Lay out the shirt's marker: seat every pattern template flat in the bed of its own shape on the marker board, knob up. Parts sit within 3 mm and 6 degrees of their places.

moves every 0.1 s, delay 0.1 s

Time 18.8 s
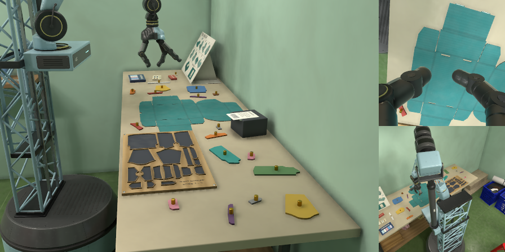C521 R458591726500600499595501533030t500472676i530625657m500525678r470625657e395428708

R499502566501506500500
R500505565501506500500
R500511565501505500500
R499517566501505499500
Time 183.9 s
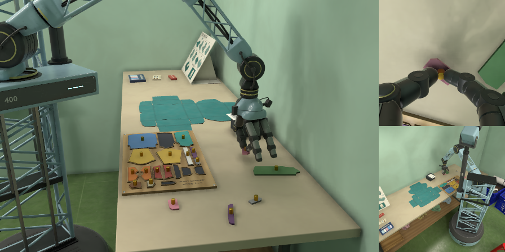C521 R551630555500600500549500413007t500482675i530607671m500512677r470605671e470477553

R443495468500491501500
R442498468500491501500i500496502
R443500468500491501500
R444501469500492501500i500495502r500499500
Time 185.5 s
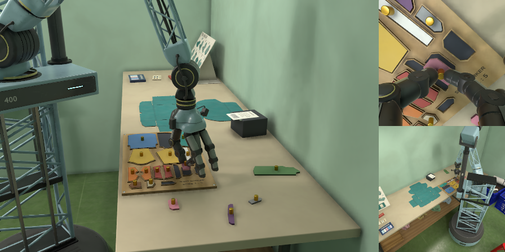C521 R501631527500600500571500430007t500482675i530595676m500512677r470596676e453456531

R501510499
R500508500
R500506500
R500504500
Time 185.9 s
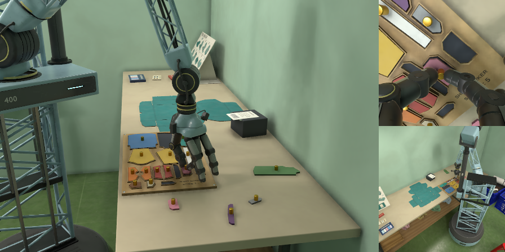C521 R501634527500600500571500430007t500482675i530595676m500512677r470596676e455459531

R500503500
R500502500
hold
hold
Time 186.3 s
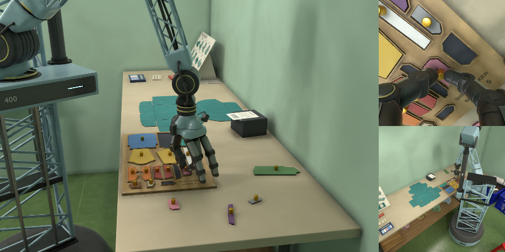C521 R501635527500600500571500430007t500482675i530595676m500513678r470596676e456460531

Rt500504499m500493498r500499500
R500500500t500500501m500499500r500501500
Rt500499500m500501500r500501500
hold
R500500500t500499499m500501499r500499500
R500498500t500498500
R500496500t500494500i500502499m500505500r500501499
R500494499t500491500i500515492m500511500r500515492
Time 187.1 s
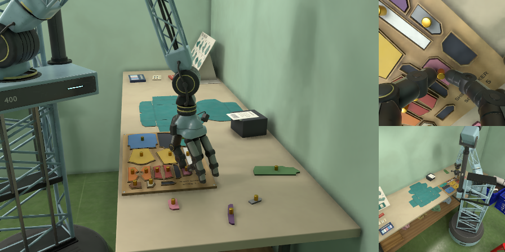C521 R501635527500600500571500430011t500480675i530595676m500515678r470596676e455460531

R503491497i500522487r500520488
R508489493t500496500i500522486r500519488
R517488486500502500500i500515489r500515489
R526489478500504500500i500509492r500510492e500503486
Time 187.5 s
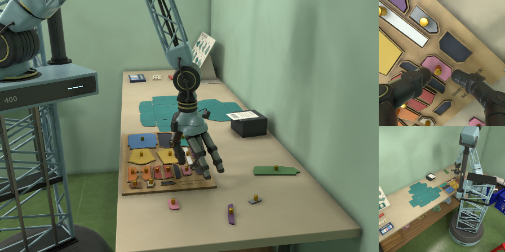C521 R503632525500600500571500430029t500473675i530614665m500525678r470613666e454458530

R537492469500506500500i500505495r500507494e505510481
R544496462500507500500i500504497
R547499460500507500500
R548500460500507500500
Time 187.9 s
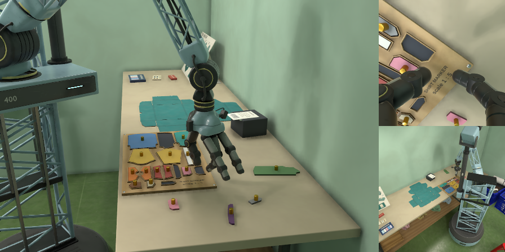C521 R519628512500600500564500424030t500472675i530624657m500526678r470624657e457464522

R548500460500507499500
R547501461500507499500r500501500
R543503464499506499500
R538505468499506499500
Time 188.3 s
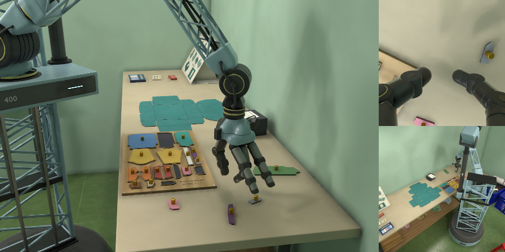C521 R539628496499600501557501418030t500472675i530625657m500526678r470625656e464476515

R529506476500504499500
R521506483500503499500
R512505491
R506503496499501499500
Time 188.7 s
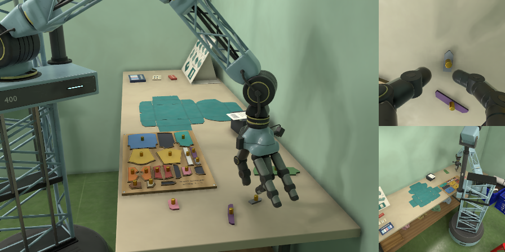C521 R550631487499600501552501414030t500472675i530625657m500526678r470625657e468485512

hold
R500500499
hold
hold
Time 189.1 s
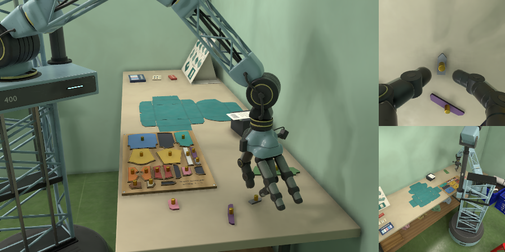C521 R551631486500600500551500414030t500472675i530625657m500526678r470625657e468485512

R500505500t500502500m500498500
R500511501t500504500m500496500
R500514501
R500512500t500504500m500496500
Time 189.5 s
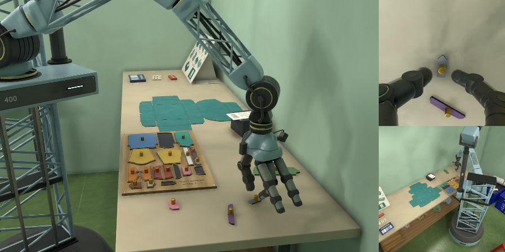C521 R551635486500600500551500414024t500475675i530625657m500523678r470625657e469488512

R500507500t500504500m500496500
R500505500t500504500m500496500
Rt500504500m500496500
Rt500504500m500496500
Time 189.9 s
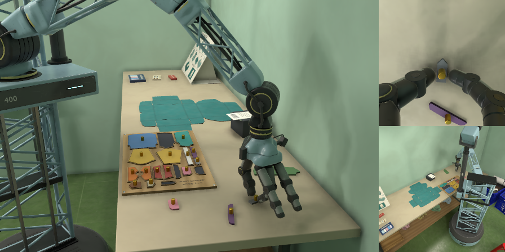C521 R551638486500600500551500414016t500479675i530625657m500518678r470625657e470489511

Rt500504500m500496500
Rt500504501m500496501
Rt500504500m500496500
Rt500501500m500498499
R499497500t500503498i500497502m500493496r500497502
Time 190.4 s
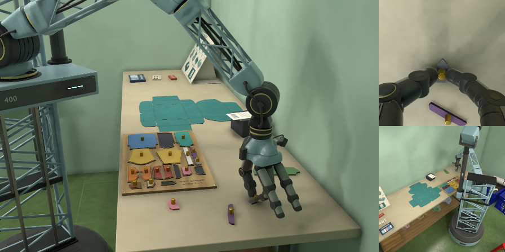C521 R551637486500600500551500414009t500483676i530625657m500515679r470625657e470489512

R499494500t500507496i500493506m500487494r500493506
R496488501500501500500t500508496i500493506m500486494r500493506
R490485503500502500500t500508497i500492506r500492506
R478482507500504500500i500492506r500492506
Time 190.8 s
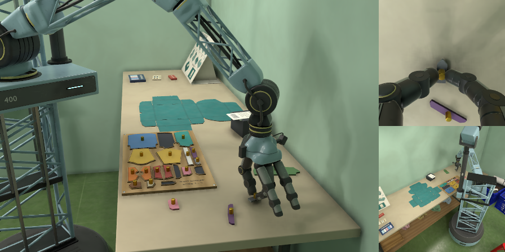C521 R550634487500600500551500414007t500484675i530618662m500514677r470619662e468485512

R465483512500505500500i500492506r500492506
R452485517500508500500i500492505r500492505
R443490520501510500500i500492505r500492505
R438495521501510501500i500492505r500492505
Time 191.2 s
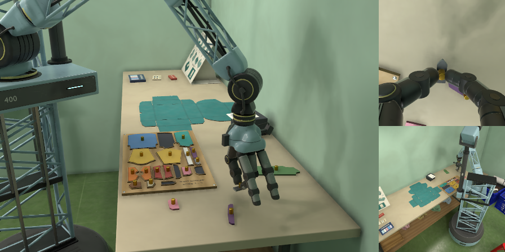C521 R535628492501600500543499410007t500484675i530608669m500514677r470608669e460470517

R437498521500510501500i500492505r500492505
R438500522500510501500
R439501522500510501500
R443503519501510501500
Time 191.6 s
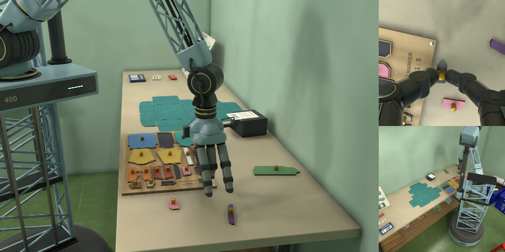C521 R509627501501600500529499404007t500484675i530600675m500514677r470600674e452458522

R451504517501508501500
R462505512501506501500
R474505509500504501500
R484504505500503501500
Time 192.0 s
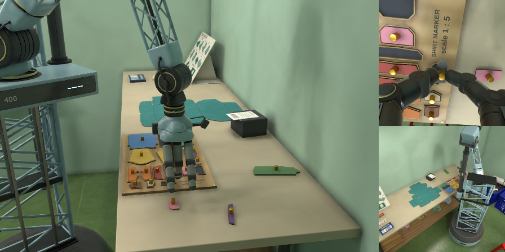C521 R492629506501600500520500402007t500484675i530599675m500514677r470599675e448454523

R492503503
hold
hold
hold
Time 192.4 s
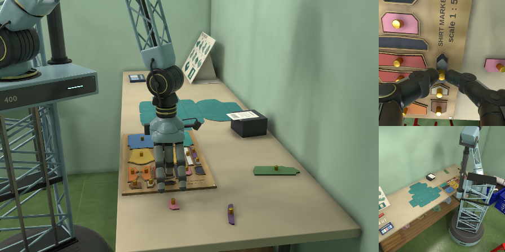C521 R487630508500600500517500401007t500484675i530599675m500514677r470599675e448453524

R501505500
R501509500
R501510500
R500508500
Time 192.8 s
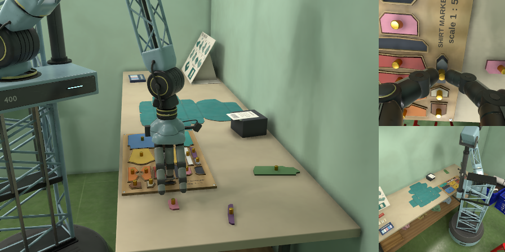C521 R488632508500600500517500401007t500484675i530599675m500514677r470599675e449455523

R500506500
R500505500
R500503500
R499502500
